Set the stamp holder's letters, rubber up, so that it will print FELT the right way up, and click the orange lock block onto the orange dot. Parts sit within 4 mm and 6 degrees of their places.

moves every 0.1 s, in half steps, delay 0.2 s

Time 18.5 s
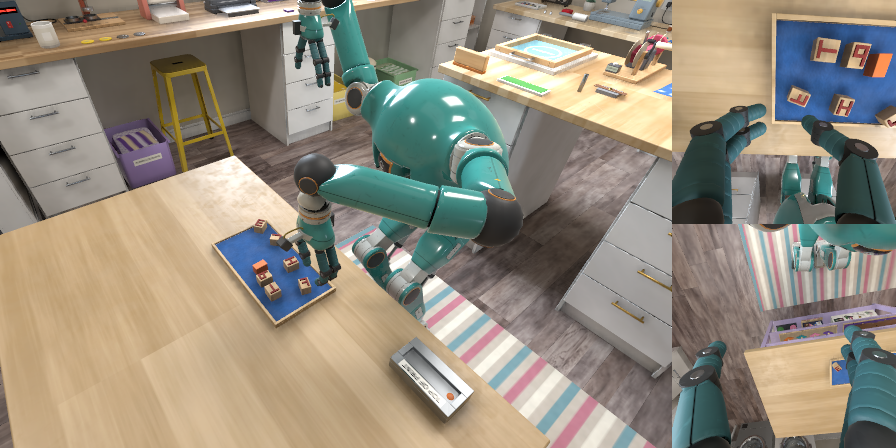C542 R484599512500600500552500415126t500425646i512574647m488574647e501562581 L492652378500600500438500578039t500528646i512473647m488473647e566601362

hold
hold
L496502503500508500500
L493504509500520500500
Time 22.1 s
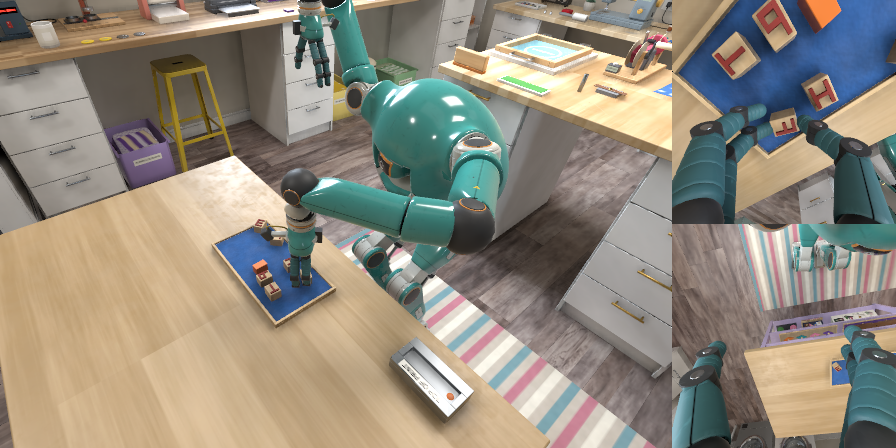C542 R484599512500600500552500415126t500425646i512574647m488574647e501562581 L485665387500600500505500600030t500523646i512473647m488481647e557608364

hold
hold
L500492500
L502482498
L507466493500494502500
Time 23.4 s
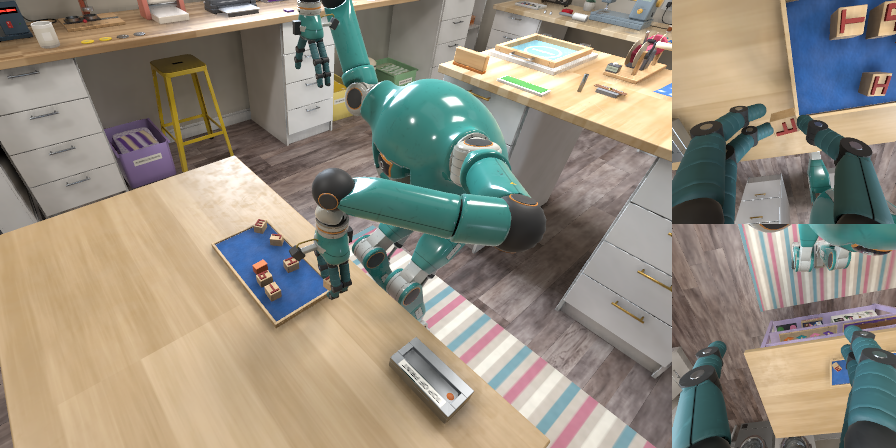C542 R484599512500600500552500415126t500425646i512574647m488574647e501563581 L503655370500600500448500585029t500523646i512473647m488482646e578602360

L593500404506404487500
L590502406505406481500
L588502411503410479500
L574504425501424480500e517496504
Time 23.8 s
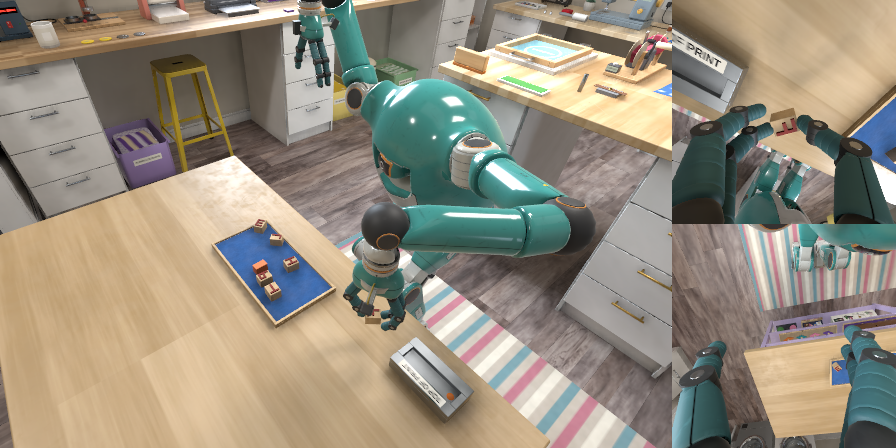C542 R484599512500600500552500415126t500425646i512574647m488574647e501563581 L524655350504600504404502529029t500523646i512473647m488482646e596603360

L558506439501442482500
L533506463500466488500
L514508484501484492500
L503504495
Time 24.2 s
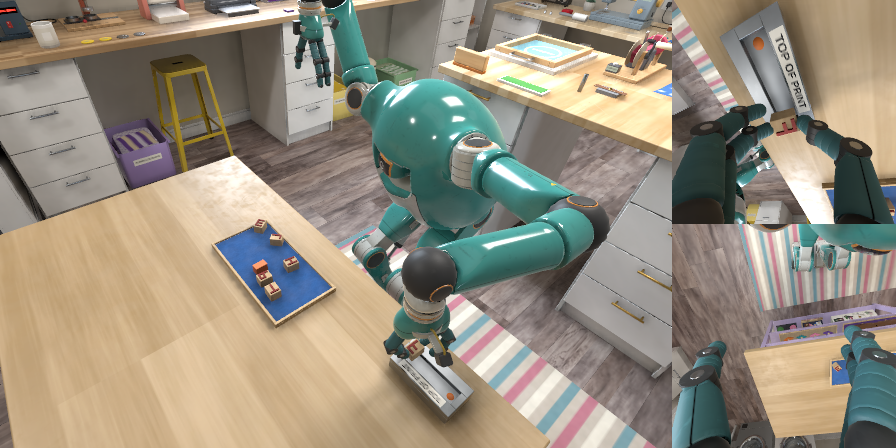C542 R484599512500600500552500415126t500425646i512574647m488574647e501563581 L541656333514598512405516472029t500523646i512473647m488482646e600603361

L500502500
hold
hold
L500502500
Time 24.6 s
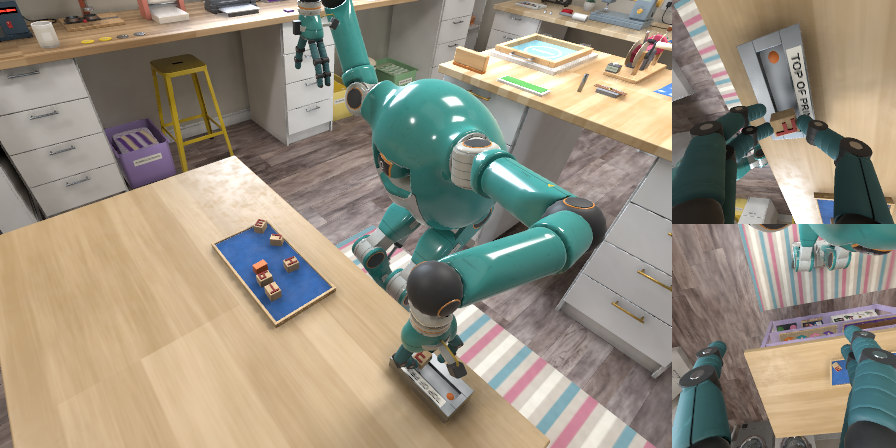C542 R484599512500600500552500415126t500425646i512574647m488574647e501563581 L543657331516598513408520466029t500523646i512473647m488482646e599603360

hold
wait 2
L498500502
L495500507498502500500
L493502509
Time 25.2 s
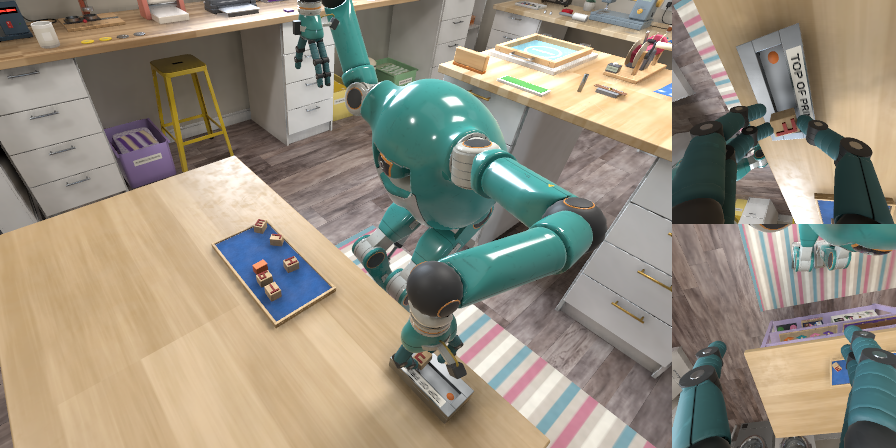C542 R484599512500600500552500415126t500425646i512574647m488574647e501563581 L543657331516598513408520466029t500523646i512473647m488482646e599604360

L493502509498502502500
L493502509498504502500
L493502509
L493502509498502500500
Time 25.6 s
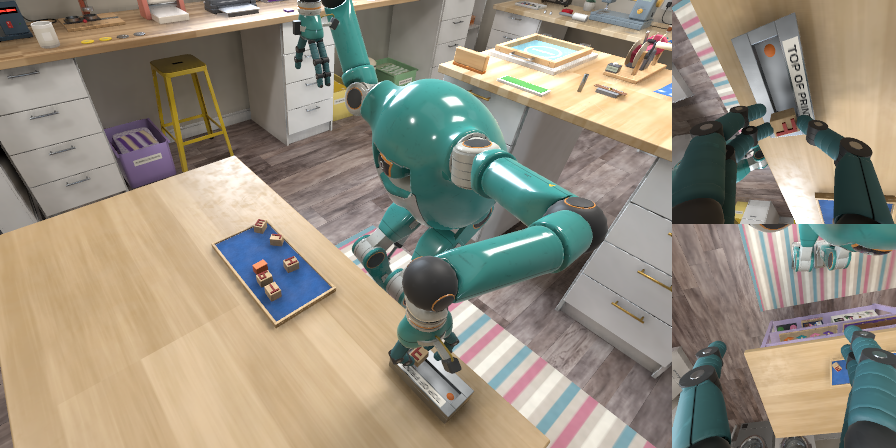C542 R484599512500600500552500415126t500425646i512574647m488574647e501563581 L541658333515598512407518467029t500523646i512473647m488482646e600603360

L495504507500502500500
L496508503500502500500
L498510500
L498506500498500502500
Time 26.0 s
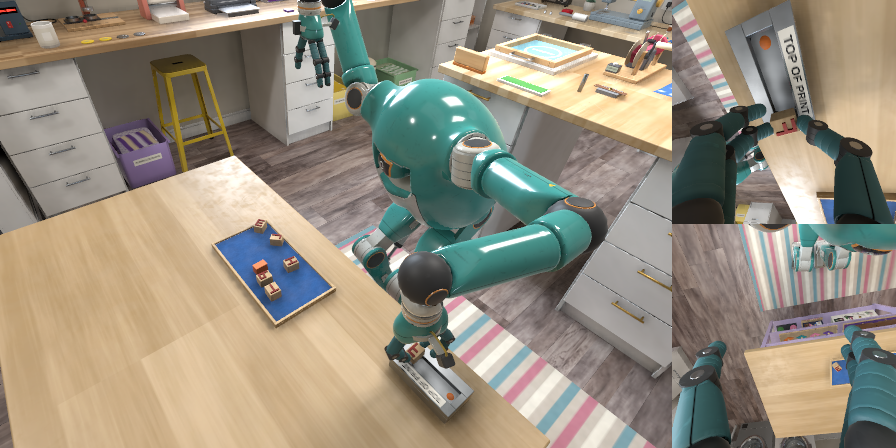C542 R484599512500600500552500415126t500425646i512574647m488574647e501563581 L540658335515598511407518469029t500523646i512473647m488482646e600603360

L500502500493500509500
L505502503486500518500
L507504505483500523500t500499500m500501501
L505508507487500520500
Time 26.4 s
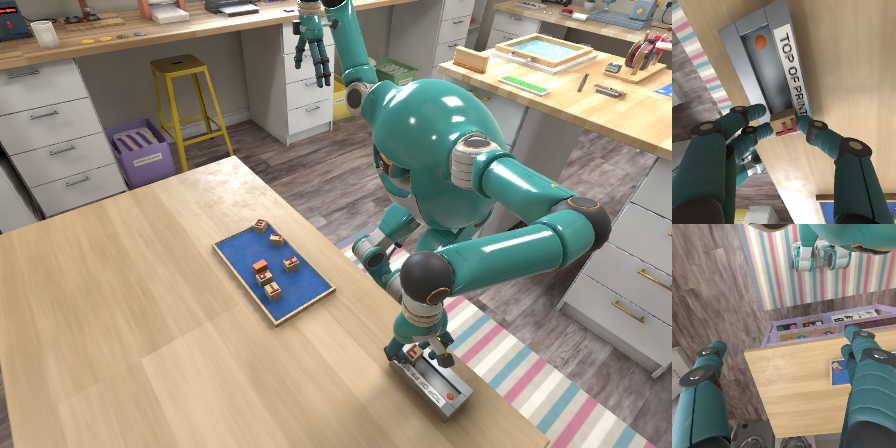C542 R484599512500600500552500415126t500425646i512574647m488574647e501563581 L540660335513599508406515469029t500523646i512473647m488481646e601604361

L501508506492500511500m500503501
L501508504497500505500t500498499m500505499
L500506502t500497499m500507498
Lm500508496
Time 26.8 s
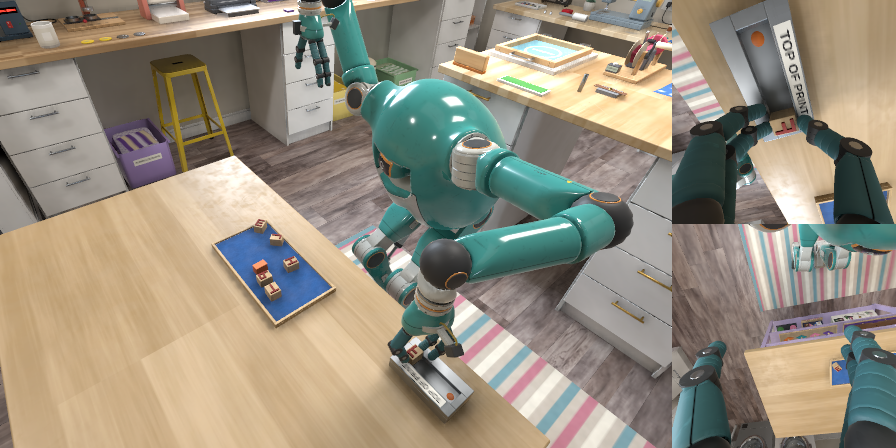C542 R484599512500600500552500415126t500425646i512574647m488574647e501563581 L540661336500600498405499468030t500523646i512473647m488480648e611603363

Lt500496499m500509496
Lt500495499m500509495
Lt500493498
Lt500492498i500499500
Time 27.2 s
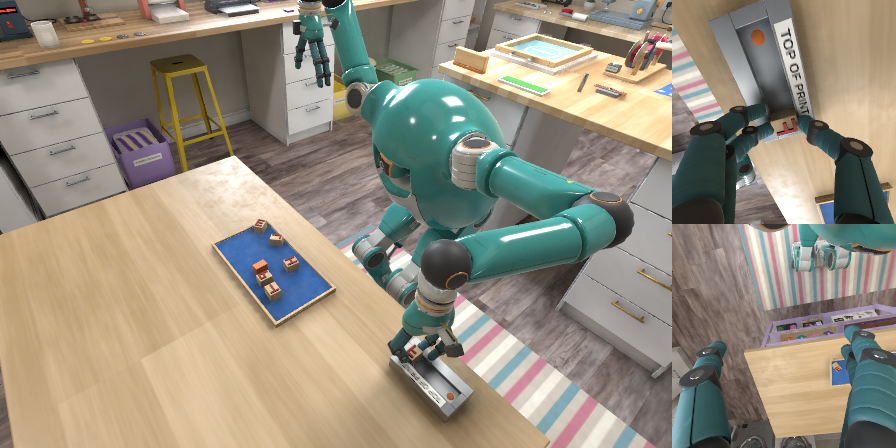C542 R484599512500600500552500415126t500425646i512574647m488574647e501563581 L540662336499600498405499468030t500524646i512472647m488482646e612603364

L500500500t500495499m500505499
L500498500t500499500i500501500m500501500
Lt500502500i500499500m500499500
Lt500503500i500497500m500498500
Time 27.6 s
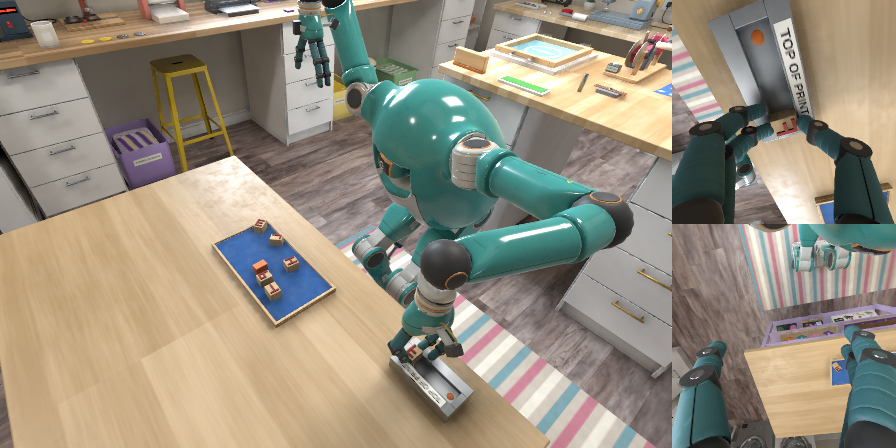C542 R484599512500600500552500415126t500425646i512574647m488574647e501563581 L540662336499600498405499468030t500523646i512472647m488482646e612603364

L500496500t500504500i500496500m500497500
L500492500i500498500
L498486502t500503500i500501500m500494500
L493476507500498500500t500501500i500503500
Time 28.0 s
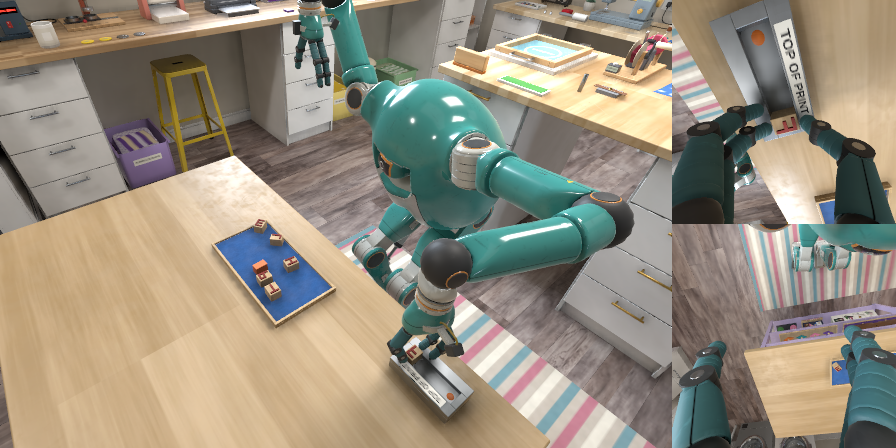C542 R484599512500600500552500415126t500425646i512574647m488574647e501563581 L540661336499600498405499468036t500527646i512469647m488479646e612603364

L483472521500496500500
L462478544500492500500m500498501
L441486567500486500500
L423494586502482500500
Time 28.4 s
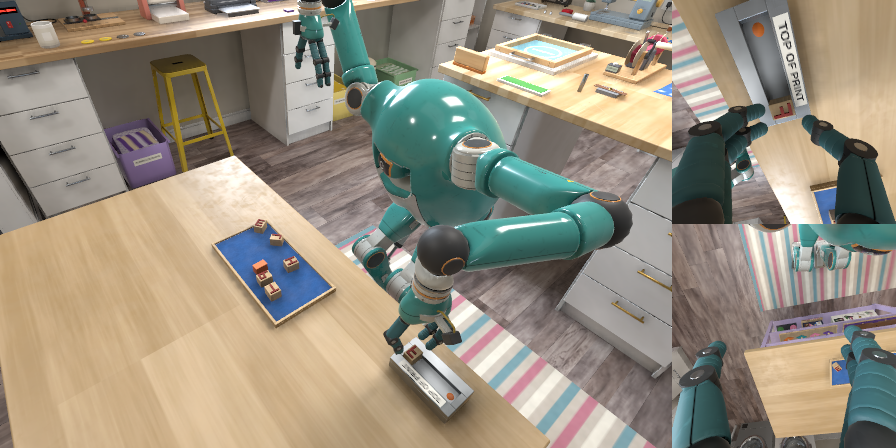C542 R484599512500600500552500415126t500425646i512574647m488574647e501563581 L538656339499600498406498466039t500529646i512472647m488474646e611602363

L413498597502480500500t500500499m500499500
L411500602502478500500e412494490
L411502602502478500500e406494495
L411500600502480500500e399492502
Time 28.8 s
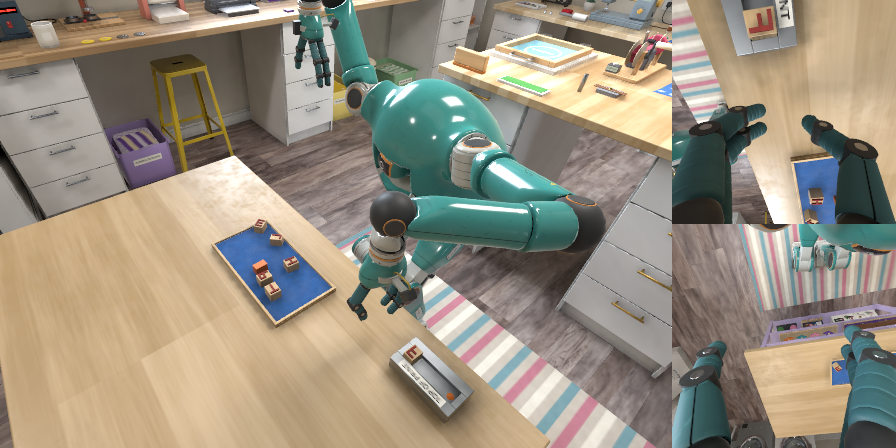C542 R484599512500600500552500415126t500425646i512574647m488574647e501563581 L520655358499600498411499454039t500529646i512472647m488473647e598602360

L409500602502478500500
L409500600502478500500
L411500600502478502500
L411500600502478502500
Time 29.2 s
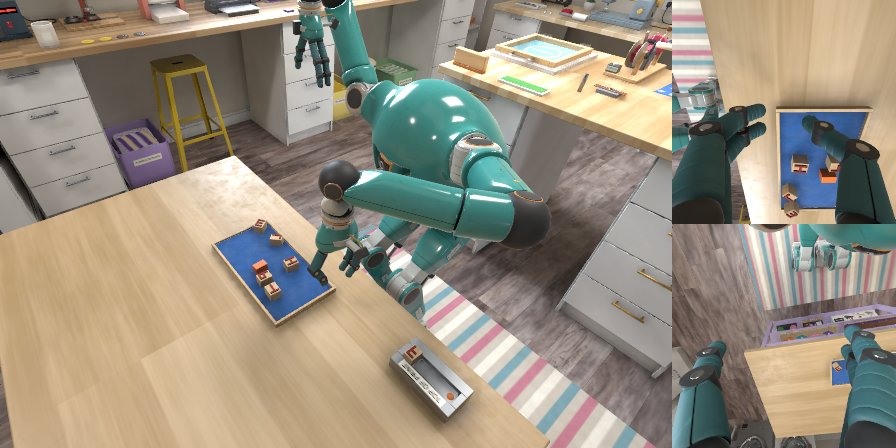C542 R484599512500600500552500415126t500425646i512574647m488574647e501563581 L503655377500600498419499442040t500529645i512472647m488472647e576601360

L411500600500480500500e390490550
L409500602500480500500e391492560
L409498602502478502500e395494570
L413500599502478502500
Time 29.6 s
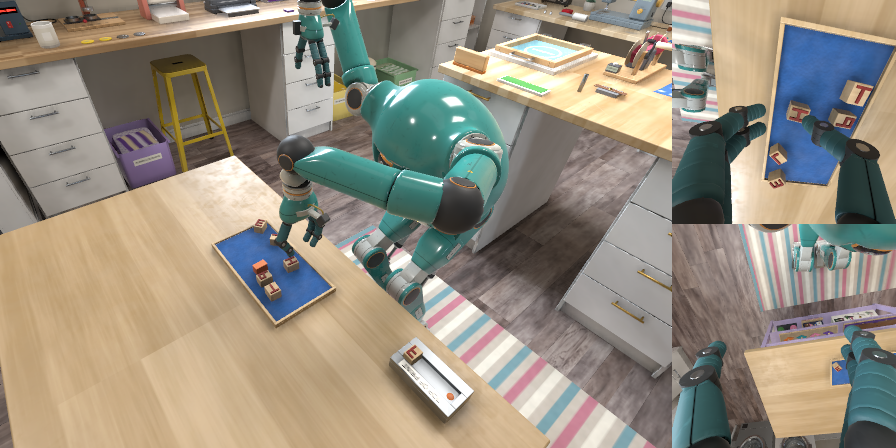C542 R484599512500600500552500415126t500425646i512574647m488574647e501563581 L480655402501600499431500428040t500529645i512472647m488472647e551600368

L418504592500482502500
L430508579500484500500
L448512558502488500500
L470518533500494502500
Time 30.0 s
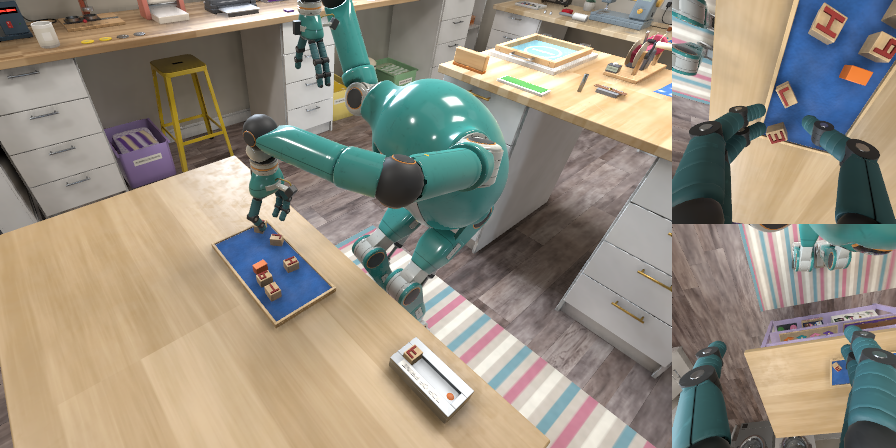C542 R484599512500600500552500415126t500425646i512574647m488574647e501562581 L462656423501600499442500418040t500529645i512472647m488472647e530600384

L488520514500496502500
L496512503
L498506500
hold
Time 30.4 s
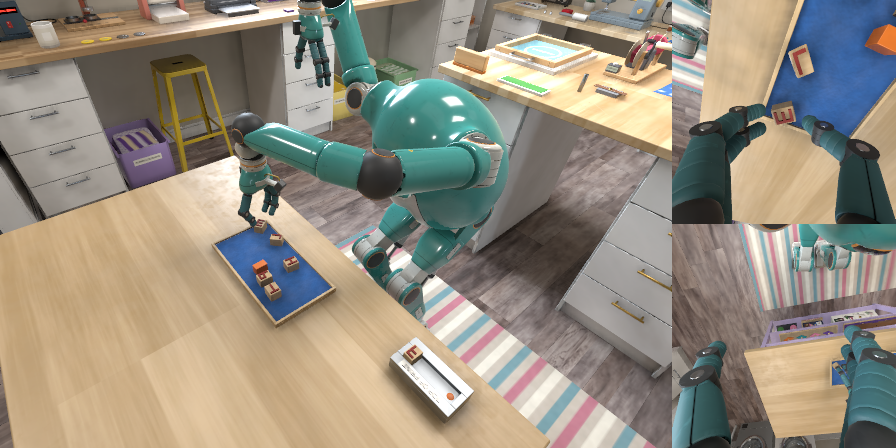C542 R484599512500600500552500415126t500425646i512574647m488574647e501563581 L456659429501600500447500415040t500529645i512472647m488472647e522602393

hold
hold
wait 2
L502508500
L502516500500502500500
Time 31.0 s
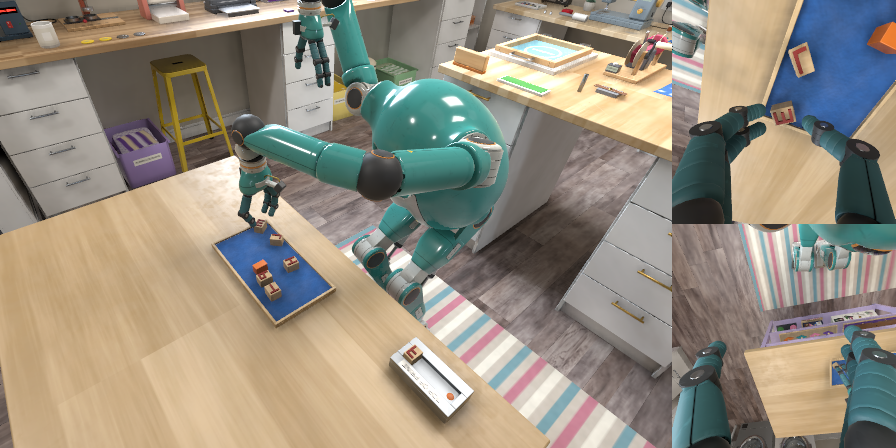C542 R484599512500600500552500415126t500425646i512574647m488574647e501563581 L456659429500600500447500415040t500529645i512472647m488472647e522602393

L502522498
L500524500
L500520500
L500512500
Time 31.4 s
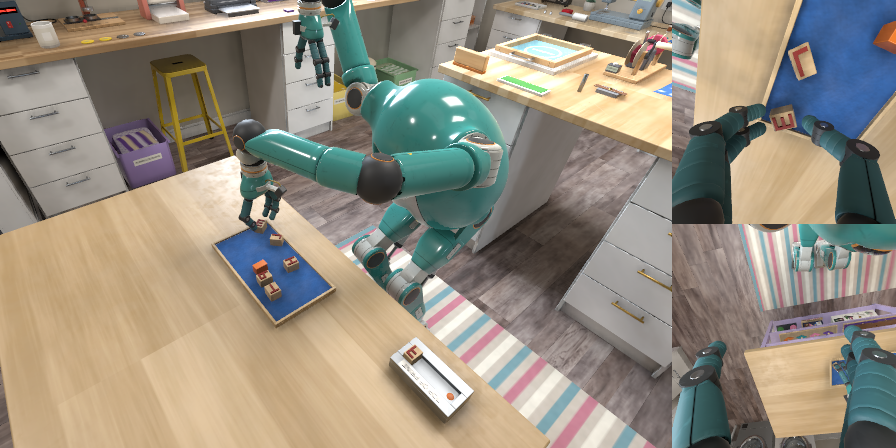C542 R484599512500600500552500415126t500425646i512574647m488574647e501563581 L456663429500600500446500416040t500529645i512472647m488472647e522604392

L500506500
hold
hold
hold
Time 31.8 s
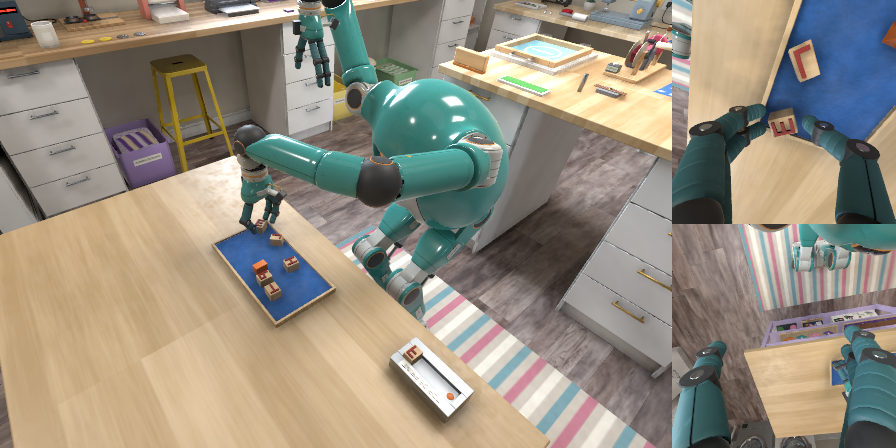C542 R484599512500600500552500415126t500425646i512574647m488574647e501563581 L456665429500600500446500416040t500529645i512472647m488472647e522605392

Lt500494500m500510500
hold
Lt500495500
hold
Lt500497500m500504499
Lt500496501m500505499
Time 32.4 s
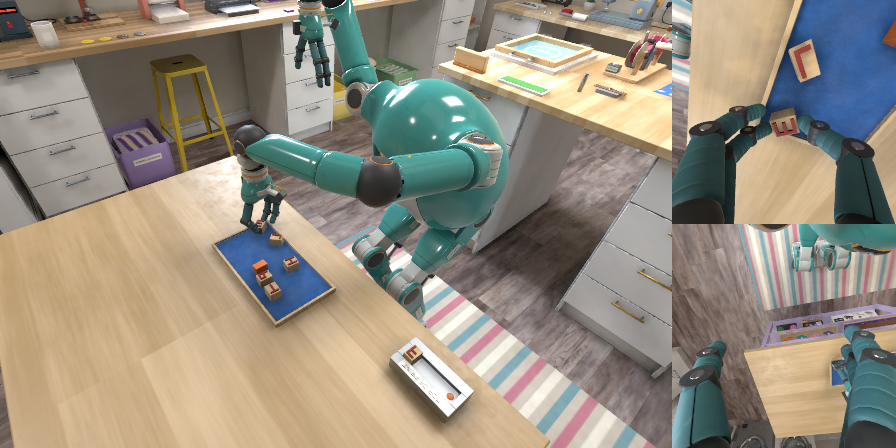C542 R484599512500600500552500415126t500425646i512574647m488574647e501563581 L456665429500600500446500416031t500524645i512472647m488480647e522605392

Lt500495500m500507498
Lt500494500m500508498
Lt500494499m500509498
Lt500494498m500510497
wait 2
L500494500
L502484498
L505462493
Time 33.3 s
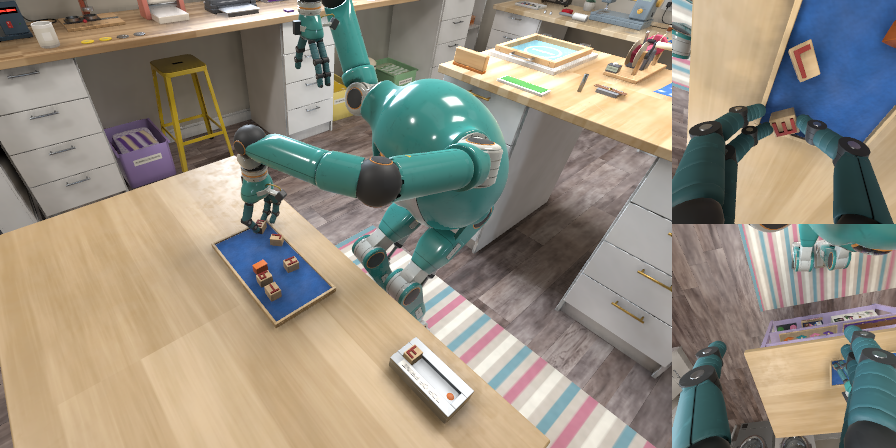C542 R484599512500600500552500415126t500425646i512574647m488574647e501563581 L456665429500600500446500416029t500522646i512472647m488481647e522605392

L512448486500502502500
L531450465500506502500
L550464442500510500500
L566482422500514500500
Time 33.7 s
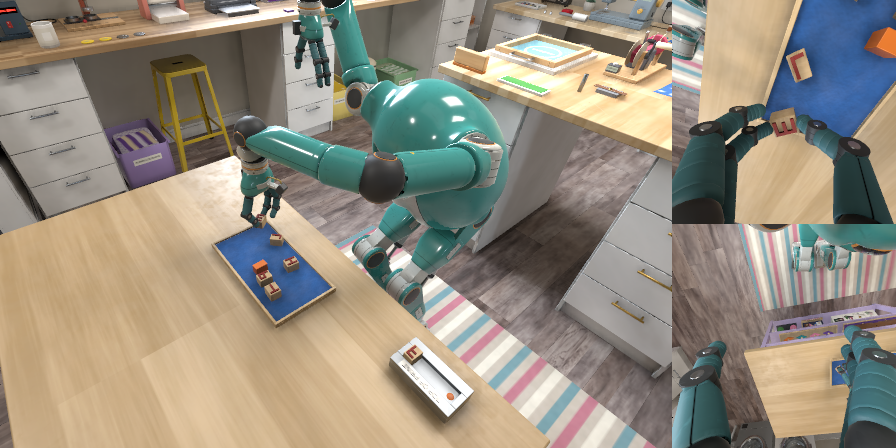C542 R484599512500600500552500415126t500425646i512574647m488574647e501563581 L457660428500600500446500416029t500522646i512472647m488481647e523602391

L580494408500518498500e586490425
L585500401500518498500
L585500401500518500500
L585502401500518500500
